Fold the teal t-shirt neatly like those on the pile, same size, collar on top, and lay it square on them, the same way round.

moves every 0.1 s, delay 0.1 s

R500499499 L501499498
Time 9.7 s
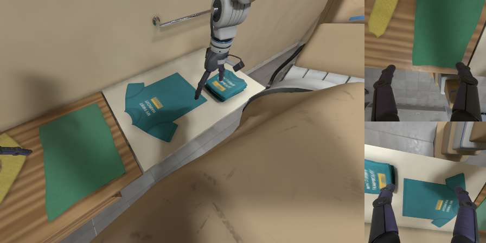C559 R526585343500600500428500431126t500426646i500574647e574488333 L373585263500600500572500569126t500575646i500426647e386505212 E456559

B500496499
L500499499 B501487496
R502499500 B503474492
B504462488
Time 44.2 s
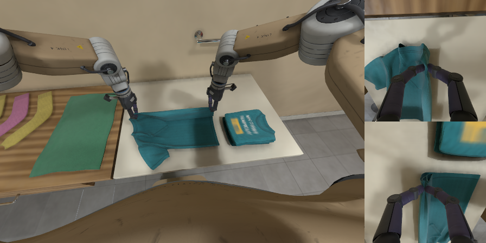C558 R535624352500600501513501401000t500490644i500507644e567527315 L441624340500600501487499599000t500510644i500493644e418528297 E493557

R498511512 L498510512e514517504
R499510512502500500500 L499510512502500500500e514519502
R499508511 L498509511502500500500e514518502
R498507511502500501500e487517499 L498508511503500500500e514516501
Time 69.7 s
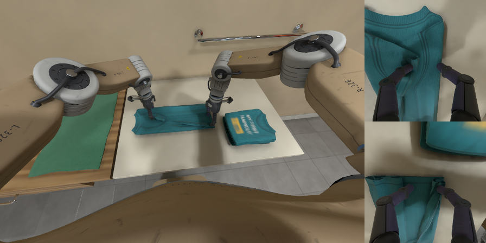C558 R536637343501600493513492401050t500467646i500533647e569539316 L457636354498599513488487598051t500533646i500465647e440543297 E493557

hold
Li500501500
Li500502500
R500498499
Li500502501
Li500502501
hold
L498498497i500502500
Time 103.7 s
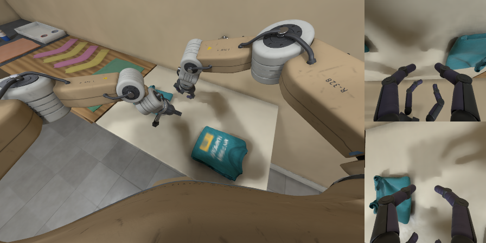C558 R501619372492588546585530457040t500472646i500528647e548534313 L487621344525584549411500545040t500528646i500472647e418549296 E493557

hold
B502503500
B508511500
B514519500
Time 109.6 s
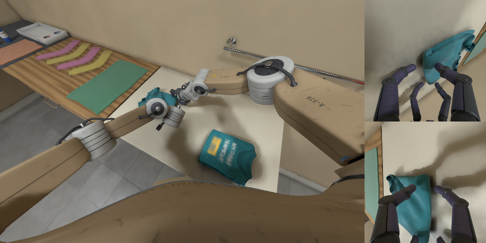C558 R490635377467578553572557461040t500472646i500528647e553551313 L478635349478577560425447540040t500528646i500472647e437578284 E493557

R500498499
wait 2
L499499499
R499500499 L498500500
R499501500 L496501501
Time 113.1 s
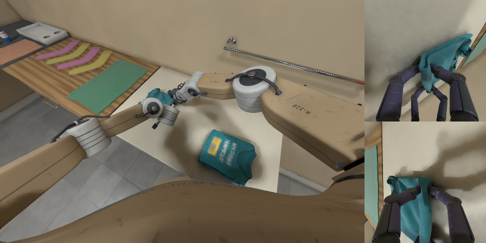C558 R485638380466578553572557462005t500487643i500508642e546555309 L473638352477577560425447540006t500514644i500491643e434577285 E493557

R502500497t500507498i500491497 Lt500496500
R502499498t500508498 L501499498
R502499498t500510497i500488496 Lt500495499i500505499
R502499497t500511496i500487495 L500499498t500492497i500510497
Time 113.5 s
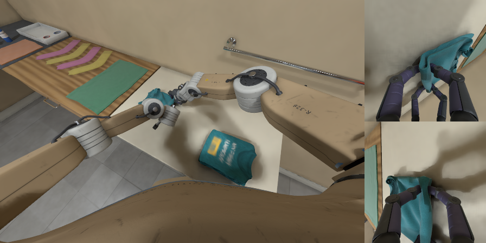C558 R486638379466578553572557462005t500487644i500509643e546555310 L473639352477577560425447540007t500513645i500490644e434577285 E493557

R502499497t500513494i500483492 L501499498t500490496i500513495
R502499498t500516493i500480490 L501500498t500486494i500518491
R502499498t500518491i500477487 L501500498t500483492i500521489
R502499497t500522488i500472483 L501499498t500479489i500527484
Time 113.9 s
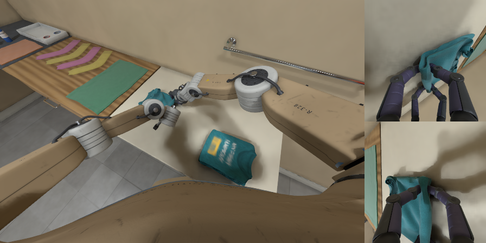C558 R487639379466578553572557462004t500487645i500508643e547555310 L474639351477577560425447540005t500512645i500491644e434577285 E493557

R502499497t500523488i500471482 L501499498t500478488i500529483
L501500498t500477487i500530481
R502500498i500471482 Lt500476487i500530481
hold
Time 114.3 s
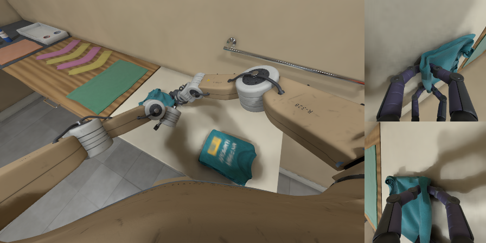C558 R487639379466578553572558462003t500488645i500507643e548555310 L474640351477577560425447540003t500512645i500492644e435577285 E493557

hold
hold
Le503495503
L501499499e506488507
Le510482510
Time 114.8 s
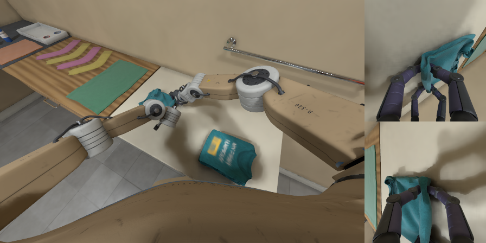C558 R487639379466578553572557462003t500488645i500507643e548555310 L474640351477577560425446540003t500512645i500492644e436575286 E493557

Le512479511
L500498498e512478511
Le513478509
Le514478508
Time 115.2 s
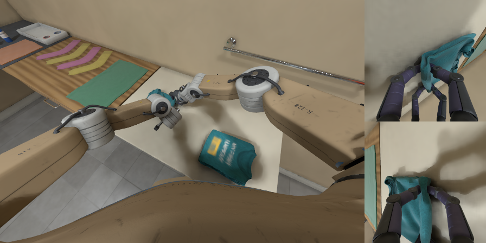C558 R487639379466578553572557462003t500488645i500507643e548555310 L474640351477576560425446540003t500512645i500492644e441566290 E493557

R500498498 L500497499e514478507
R501493498 L499494499499500499500e507484505
R501488498 L499491499498499497500
R500485498499500499500 L499489498497500496500
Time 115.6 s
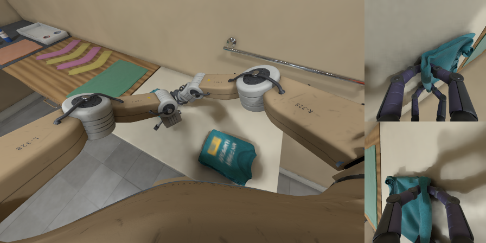C558 R487638378466578553572557462003t500488645i500507643e549554311 L474639351478577560425448540003t500511645i500492644e443559293 E493557

R500483498 L500487499498500496500
R501482498 L499486499498500496500
R502482498499500499500 L500485499497500496500
R502481498 L500484499497500496500
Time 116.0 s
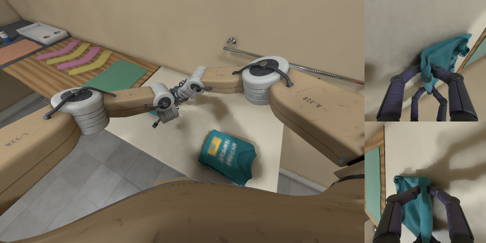C558 R488631378467579553573556461003t500488645i500507643e551548313 L474634351483580557422454542003t500511645i500492644e438556294 E493557

R502480498499500498500 L500484498497500495500e490487505
R503480497499500498500 L499483498497500495500
R504479497499500497500 L500482498497500494500
R505478496498500497500 L501482499497500494500
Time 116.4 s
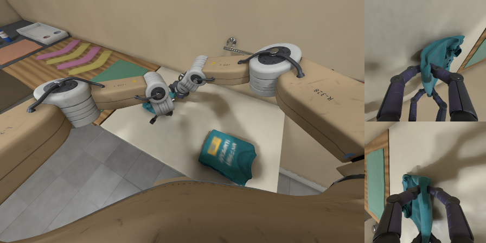C558 R489623378469580551575554461003t500488645i500507643e552542314 L475627351489584553419462544003t500511645i500492644e433551296 E493557

R504478495498500497500 L501481498497500495500
R506478495498500497500 L502480497497499495500e492486503
R507478494498500496500 L503480496497500494500i500530481e493483503
R508477493498500496500 L504479496497500494500e492479503
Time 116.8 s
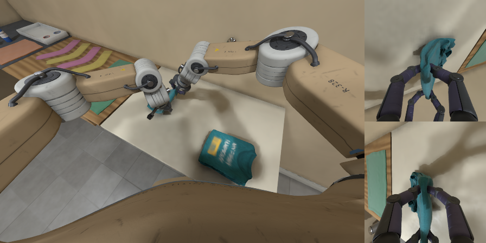C558 R491614376473583549577549459003t500488645i500507643e554534314 L476619350496587550415471545003t500511644i500492644e430545297 E493557

R508478493498500496500 L505480495496500494500e495480502
R508477493498500496500 L506479495496500494500e496482501
R508478492498500496500 L506478494496500494500e493482501
R508478491498500496500 L506477494497500493500e493480500
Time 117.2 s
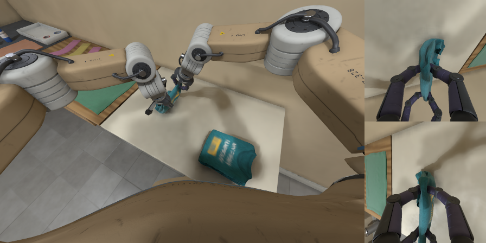C558 R495605374478585547580544458003t500488645i500508643e555527314 L478611348504589545413481546003t500511644i500492644e427537298 E493557

R509478491497500496500 L507478493496500493500e494480500
R509476491497500496500e498492499 L508477493496500494500e496478499
R508478490497500495500e496485496 L508478492496500494500e496480497
R509478490497500495500e494479494 L508476491497500495500e496483498
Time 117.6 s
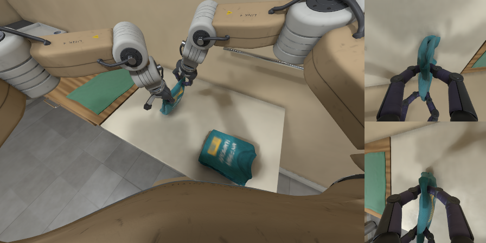C558 R499596370483588544582538457003t500488644i500508644e556520313 L482601346513590541412491547003t500511644i500492644e425527297 E493557

R509478488497500495500t500523488 L508475490498500496500e498481497
R509480487497500495500 L508476489498500496500e500481497
R509480487497500495500 L509475487498500496500i500531481e500483497
R508481487498500495500i500470481 L510475486498500497500e501482496
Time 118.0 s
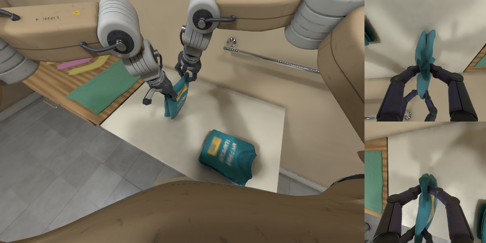C558 R503587366489591540584530456003t500489645i500508644e556512311 L486591342519591538412499547003t500511644i500492644e424519296 E493557

R508482486498500495500e494482492 L510476486498500497500e502480495
R509483486497500495500e493480490 L510477485498500497500e502482495
R509484486497500495500e492482490 L509479485498500497500e501484495
R508485487497500495500e491484490 L509482485498500497500e500484495
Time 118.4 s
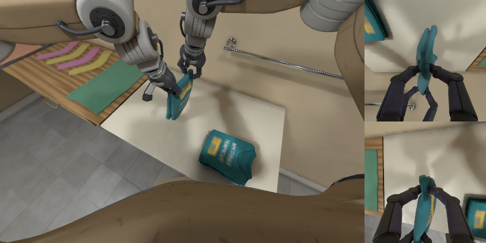C558 R506580360496593537586522455003t500489644i500508644e555503307 L490581336523591536412504547003t500511644i500491644e424510294 E493557

R508487487497500494500e490485490 L508484486497500496500e499488495
R508487487497501494500e491488491 L508484486497500496500
R507488487497500495500e491488491 L508485486498500496500
R507489487497500495500i500469481e492488490 L508487485498500496500
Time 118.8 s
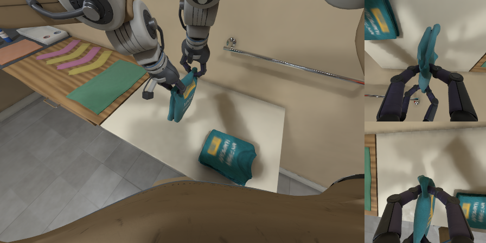C558 R510575355503594533588514454003t500489644i500508644e552496303 L494575330528590533412510546003t500511644i500491644e424506292 E493557

R507490487497500495500e492491491 L508488486498500496500
R507490487497500495500e492492492 L508489486498500496500
R507491487497500495500e492491491 L508489486497501496500
R506492488498500496500e493492492 L507491487497501496500
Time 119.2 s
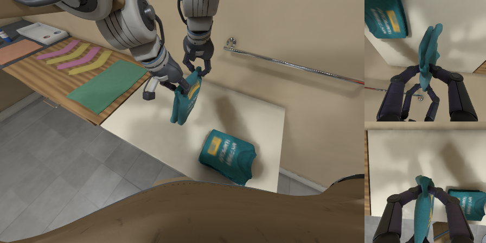C558 R513571350510595530588505454003t500489644i500508644e550491299 L498570324533589530413517546003t500511644i500491644e423504291 E493557

R506492489498500496500 L506491487498500496500
R506493489498500496500 L506493488498500497500
R505494490498500497500 L506493489499500497500
R504495490498500497500 L506494489499500497500
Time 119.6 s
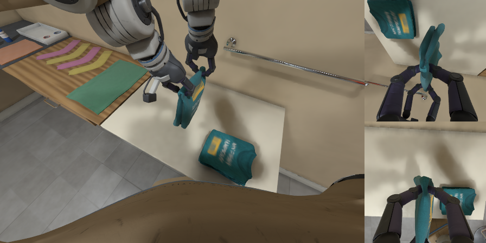C557 R516568346515595527589499454003t500489644i500508644e549489296 L501567319538589527414523546003t500511644i500491644e422504291 E493557

R504495491498500497500e493497494 L504495490498500498500
R503497494e494497495 L502496493
Re497500499 Li500532480
hold
